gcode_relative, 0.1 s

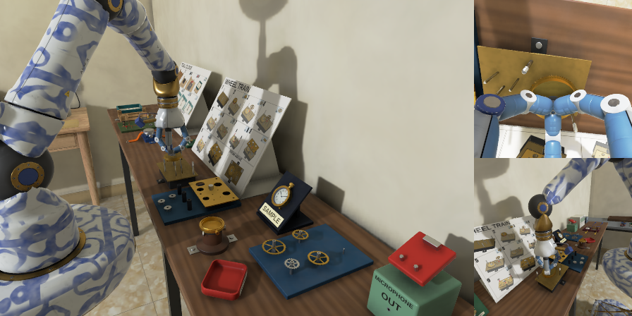R 401 321 933, 0 -1 -100, 38 92 -1, 2, tips 0 -9 132, 8 5 132, -8 4 132. Base. Camera 189 -604 1303, 39 84 -38, 90 -43 -1

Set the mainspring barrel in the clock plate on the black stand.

G91 G1 X0.1 Y0.0 Z-4.8 A0.0 B0.0 C0.0 S0.0
